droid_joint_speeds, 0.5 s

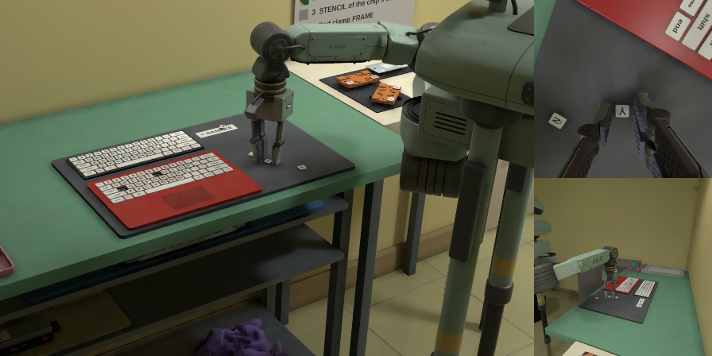R joints 71 102 -75 124 -72 96 -39, 603 -48 27, 0 0 -100, 100 7 0, 24. Torso joints 573. Base. Camera -258 1358 877, 46 -75 -48, -84 -54 3

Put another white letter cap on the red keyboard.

[0.00, 0.00, -0.01, 0.00, -0.01, -0.01, 0.00, 0.88, 0.000, 0.000, 0.000, 0.000]
